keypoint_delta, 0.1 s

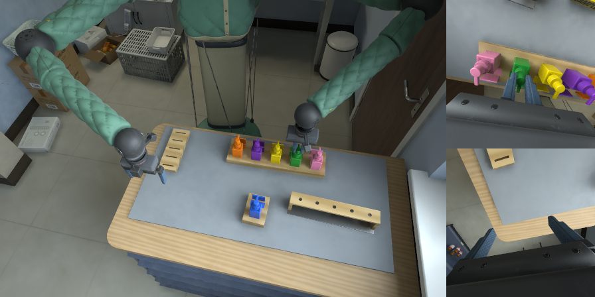R -312 928 527, 0 100 0, 97 0 -23, 110. L 244 1026 689, 0 100 0, -97 0 23, 18. Base. Camera 1159, -4 82 57, 100 5 0

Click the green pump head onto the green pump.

R500500499 L500511500509500499491500503 B500500500
